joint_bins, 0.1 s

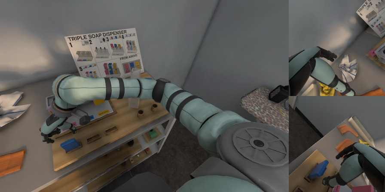R joints 72 25 -55 101 99 -83 15, 405 94 960, 1 0 -100, 0 100 0, 38, tips 13 5 104, 13 74 105, 5 37 63. L joints 132 85 -93 104 124 -92 74, 497 264 1241, 0 0 -100, -100 0 0, 81, tips 13 10 103, 18 -89 104, 3 -90 105. Torso joints 244. Base. Head -31 41. Camera 130 -42 1368, 55 -39 -74, -51 -86 7

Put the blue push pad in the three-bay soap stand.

128 128 128 129 127 128 129 120 128 128 128 128 128 128 128 128 128 128 128 128 128 128 128 128 255 128 128 128 128 128 128 128 128 128 128 128 128 128 128 128
